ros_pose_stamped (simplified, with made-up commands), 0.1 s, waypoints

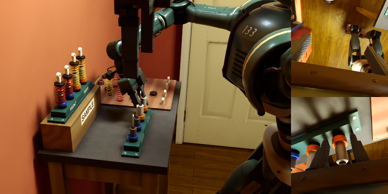R 411 -136 41, -40 4 -92, -14 -99 2, 42. L 316 366 388, 0 0 -100, 0 -100 0, 110. Base. Camera 218 835 547, 17 -89 -43, -98 -19 1
right_pose: {position: {x: 0.4108, y: -0.1357, z: 0.0413}, orientation: {x: -0.976, y: 0.069, z: 0.205, w: 0.007}}
right_gripper: {position: 0.0420}
left_pose: {position: {x: 0.3163, y: 0.3656, z: 0.3881}, orientation: {x: -1.000, y: -0.001, z: 0.000, w: 0.000}}
left_gripper: {position: 0.1100}
base: {forward: 0.0000, left: 0.0000, turn_left: 0.000}

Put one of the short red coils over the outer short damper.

right_pose: {position: {x: 0.4130, y: -0.1363, z: 0.0556}, orientation: {x: -0.976, y: 0.066, z: 0.208, w: 0.011}}
left_pose: {position: {x: 0.3164, y: 0.3654, z: 0.3881}, orientation: {x: -1.000, y: -0.001, z: 0.000, w: 0.000}}
base: {forward: 0.0007, left: 0.0005, turn_left: 0.001}
